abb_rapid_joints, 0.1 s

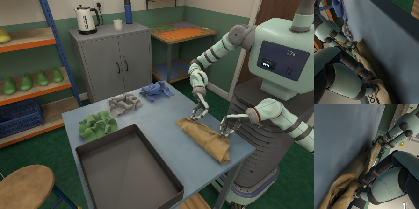R joints 25 43 -32 123 58 -47 -58, 482 -86 43, 83 18 -53, -21 98 0, 0, tips 13 30 105, 18 41 105, 2 38 105. L joints 28 33 -50 131 15 -75 -1, 440 45 38, 81 17 -56, -21 98 -1, 0, tips 12 -31 105, 18 -40 105, 3 -37 105. Torso joints 201. Base. Camera 935 335 576, -41 -68 -60, -85 52 -1
T_ROB_R: MoveAbsJ [25.2,42.9,-31.7,122.6,58.5,-46.7,-58.0], vmax, fine, tool0;
T_ROB_R: g_MoveTo 0.0;
T_ROB_R: Set_thumb [12.9,29.8,105.0];
T_ROB_R: Set_index [18.1,41.1,105.2];
T_ROB_R: Set_middle [2.3,38.0,104.8];
T_ROB_L: MoveAbsJ [28.2,32.5,-50.0,131.4,14.6,-74.9,-1.4], vmax, fine, tool0;
T_ROB_L: g_MoveTo 0.0;
T_ROB_L: Set_thumb [12.2,-31.1,104.6];
T_ROB_L: Set_index [17.7,-39.7,104.7];
T_ROB_L: Set_middle [2.9,-37.1,105.1];
Set_torso [200.7];
Set_base [0.0,0.0,0.0];

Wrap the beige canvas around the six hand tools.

T_ROB_R: Set_thumb [13.9,42.3,100.5];
T_ROB_R: Set_index [17.1,36.1,102.7];
T_ROB_R: Set_middle [3.3,40.5,104.8];
T_ROB_L: MoveAbsJ [28.2,32.5,-50.1,131.3,14.5,-74.9,-1.4], vmax, fine, tool0;
T_ROB_L: Set_thumb [14.7,-45.1,98.6];
T_ROB_L: Set_index [16.7,-33.7,101.2];
T_ROB_L: Set_middle [3.4,-37.6,103.6];
